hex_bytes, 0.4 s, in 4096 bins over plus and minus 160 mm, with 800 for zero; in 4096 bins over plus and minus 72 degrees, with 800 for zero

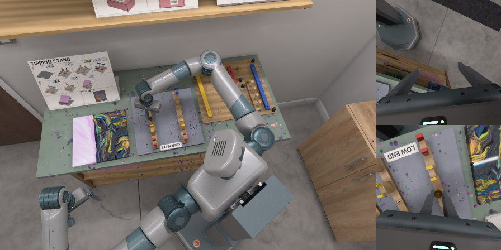R -190 1152 644, 0 100 0, -97 0 24, 25. L -431 1065 145, 0 100 0, -77 0 -63, 128. Base. Camera 1228, 1 89 46, 100 -1 0

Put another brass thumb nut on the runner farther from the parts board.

81B80386D800800800FFC800800800800800800000800800800
